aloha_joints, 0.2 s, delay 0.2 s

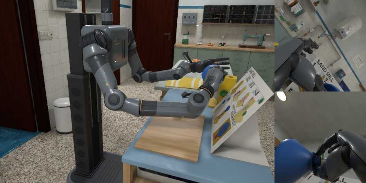R joints 26 21 -13 70 -28 54 69, 663 -102 238, 48 86 -14, 9 11 99, 10, tips 16 29 123, 25 66 124, 6 45 64, -14 42 56. L joints 12 17 -22 105 -4 -5 115, 644 62 262, 41 -89 18, -89 -44 -13, 96, tips 17 25 116, 31 -120 115, 6 -121 116, -19 -121 112. Torso joints 619. Base. Camera 573 -1086 469, -28 90 -33, 95 30 2
[0.206, 0.295, -0.387, 1.829, -0.078, -0.095, 2.012, 1.00, 0.017, 0.025, 0.116, 0.031, -0.120, 0.115, 0.006, -0.121, 0.116, -0.019, -0.121, 0.112, 0.454, 0.373, -0.229, 1.218, -0.487, 0.938, 1.209, 0.10, 0.016, 0.029, 0.123, 0.025, 0.066, 0.124, 0.006, 0.045, 0.064, -0.014, 0.042, 0.056, 0.619, 0.000, 0.000, 0.000]

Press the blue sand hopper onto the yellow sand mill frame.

[0.209, 0.292, -0.388, 1.826, -0.078, -0.096, 2.011, 1.00, 0.016, 0.027, 0.115, 0.031, -0.120, 0.115, 0.006, -0.121, 0.116, -0.020, -0.121, 0.113, 0.539, 0.187, -0.220, 1.120, -0.377, 0.898, 1.191, 0.00, 0.020, 0.040, 0.120, 0.024, 0.054, 0.120, 0.006, 0.045, 0.064, -0.013, 0.042, 0.056, 0.619, 0.000, 0.000, 0.000]
